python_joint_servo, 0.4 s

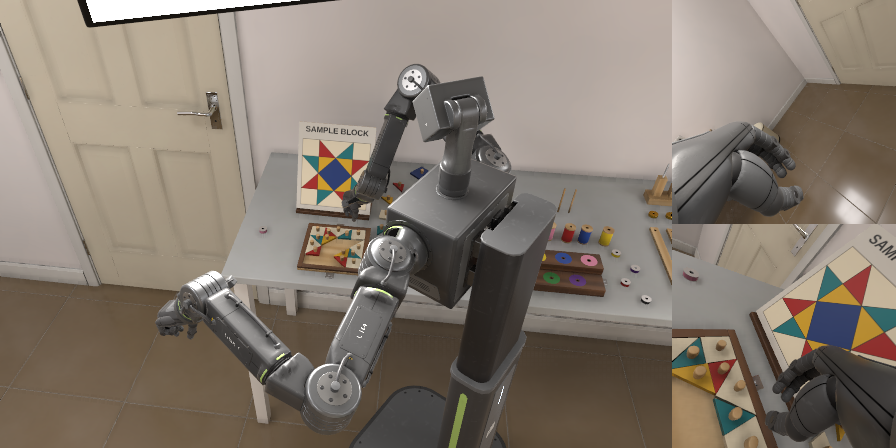R joints 114 24 -146 127 -132 67 -37, 445 -163 75, 0 0 -100, 89 -45 0, 17, tips 12 24 104, 20 54 105, 5 54 105, -8 34 55, -18 33 50. L joints 106 114 -92 118 80 -69 17, 360 521 247, 1 0 -100, -98 -21 0, 17, tips 13 -25 104, 20 -54 105, 5 -54 105, -8 -33 56, -18 -33 50. Torso joints 769. Base. Camera -379 920 1200, 48 -59 -65, -78 -63 -1
right.servo_j([1.995, 0.425, -2.550, 2.219, -2.312, 1.165, -0.652])
right.gripper.move(0.017)
right.move_thumb(0.012, 0.024, 0.104)
right.move_index(0.020, 0.054, 0.105)
right.move_middle(0.005, 0.054, 0.105)
right.move_ring(-0.008, 0.034, 0.055)
right.move_little(-0.018, 0.033, 0.050)
left.servo_j([1.852, 1.988, -1.599, 2.059, 1.395, -1.198, 0.295])
left.gripper.move(0.017)
left.move_thumb(0.013, -0.025, 0.104)
left.move_index(0.020, -0.054, 0.105)
left.move_middle(0.005, -0.054, 0.105)
left.move_ring(-0.008, -0.033, 0.056)
left.move_little(-0.018, -0.033, 0.050)
torso.move(0.769)
base.move(0.000, 0.000, 0.000)

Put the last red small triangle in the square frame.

right.servo_j([1.968, 0.880, -2.565, 2.385, -2.621, 1.173, -1.013])
right.gripper.move(0.018)
right.move_thumb(0.012, 0.024, 0.105)
right.move_middle(0.005, 0.055, 0.105)
right.move_ring(-0.009, 0.034, 0.055)
left.servo_j([1.852, 1.989, -1.598, 2.059, 1.396, -1.199, 0.294])
left.move_thumb(0.013, -0.024, 0.105)
left.move_index(0.019, -0.055, 0.105)
